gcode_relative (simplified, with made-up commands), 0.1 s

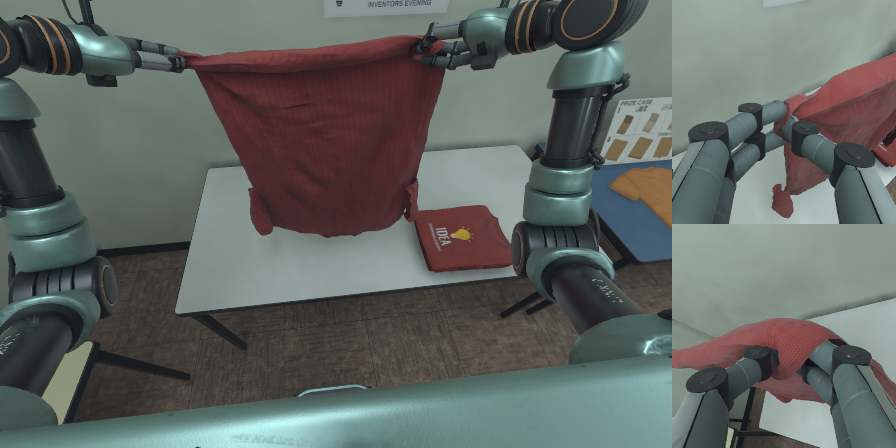R 644 -224 721, 74 52 -43, 21 -78 -58, 0, tips 0 -7 146, 12 2 147, -12 4 147. L 644 218 720, 74 -52 -43, -57 -82 0, 0, tips 0 3 146, 12 -7 147, -12 -4 146. Base. Head -6 54. Camera 127 -7 929, 58 -6 -81, -10 -100 0

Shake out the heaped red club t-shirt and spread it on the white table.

T1 G91 G1 X-4.6 Y0.1 Z18.0 A0.1 B0.1 C0.1 S0.0
T2 G91 G1 X-4.6 Y-0.5 Z17.6
